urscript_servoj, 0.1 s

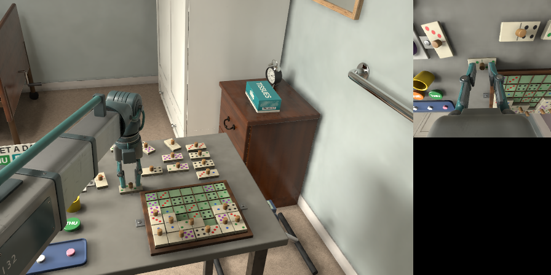R joints 54 84 112 117 0 -84 -25, 456 -552 836, 0 0 -100, -48 -88 0, 26. Torso joints 645. Base. Camera -230 -140 1485, 59 -60 -54, -69 -72 4
servoj([0.9381, 1.4665, 0.112, 0.117, 0.0037, -1.4665, -0.4421])
rq_move(187)
set_torso([0.645])
set_base([0.000, 0.000, 0.0000])

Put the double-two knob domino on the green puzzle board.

servoj([0.9381, 1.4585, 0.113, 0.117, 0.0036, -1.4583, -0.4422])
rq_move(237)
set_base([0.000, 0.000, -0.0001])
